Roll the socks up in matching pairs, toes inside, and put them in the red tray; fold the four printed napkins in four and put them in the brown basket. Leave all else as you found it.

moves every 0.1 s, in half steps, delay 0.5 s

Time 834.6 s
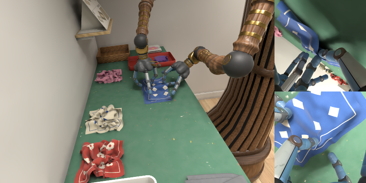C531 R500646514506600501400506492045t500480679i646500657m500545679r354500657e524520597 L530650514424564494564577505000t500508677i646500657m499490673r354500657e590580418

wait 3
R510508501500500504500
R516518501500500506500
R518524503498500508500
R518522503498500508500
R512516501
R504508500
R502506500
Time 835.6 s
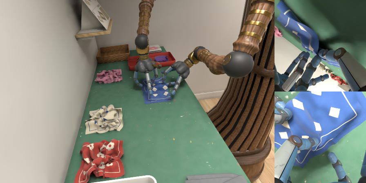C531 R501649514504600501400504492045t500480679i646500657m500545679r354500657e525520597 L530650514424564494564577505000t500508677i646500657m499490673r354500657e590580418

R502506502
R502506502
R502506500
R502508500
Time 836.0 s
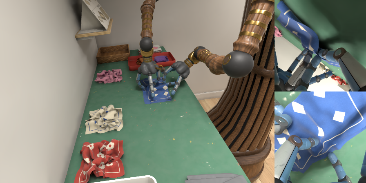C531 R504652514500600500400500492045t500480679i646500657m500545679r354500657e525523597 L530650514424564494564577505000t500508677i646500657m499490673r354500657e590580418

R502508500
hold
hold
Rm500495501
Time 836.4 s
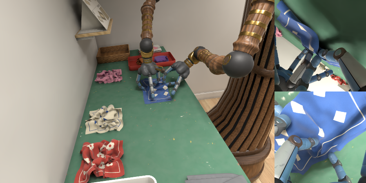C531 R504654514500600500400500492045t500480679i646500657m500545679r354500657e526524597 L530650514424564494564577505000t500508677i646500657m499490673r354500657e590580418

hold
hold
Rm500495501
R506504502m500495501
Rm500495501
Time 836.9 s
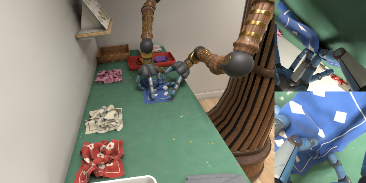C531 R503655514500600500400500492045t500480679i646500657m500544679r354500657e526524596 L530650514424564494564577505000t500508677i646500657m499490673r354500657e590580418

Rm500495501
Rm500495501 Lm501509494
Rm500495501
Rm500495501
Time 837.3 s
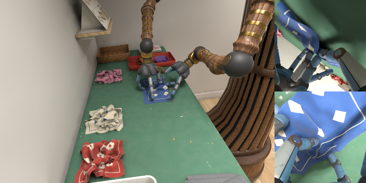C531 R503655514499600500400499492042t500480679i646500657m500542680r354500657e526524597 L530650514424564494564577505000t500508677i646500657m499490673r354500657e590580418

Rm500495501
Rm500495501
hold
Rm500495500
Rm500495500
hold
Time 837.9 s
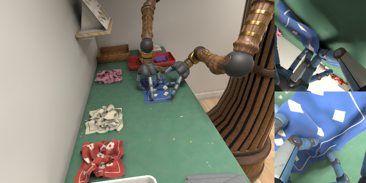C531 R503654514498600500400498492040t500480679i646500657m500540683r354500657e526524597 L530650514424564494564577505000t500508677i646500657m499490672r354500657e590580418

hold
Rm500495500
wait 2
Rm500495500
hold
Re502508492
Rm500495500
R510510501500500496500
R510510503500500498500
Rm501495500
R510510503502498498500
